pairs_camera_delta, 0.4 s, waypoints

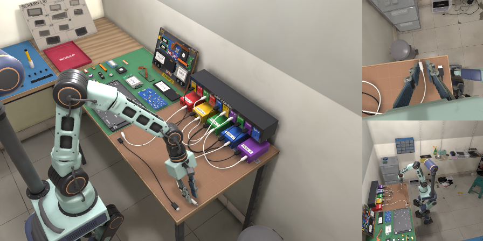R 38 284 1184, 25 85 47, -72 49 -49, 21. Base. Camera 1082, -1 -72 -69

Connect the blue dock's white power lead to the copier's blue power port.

position x=+7 y=-5 z=+5 rotation rx=+0.0 ry=-0.6 rz=-0.6 | base forward=+0 left=+0 turn_left=+0.0
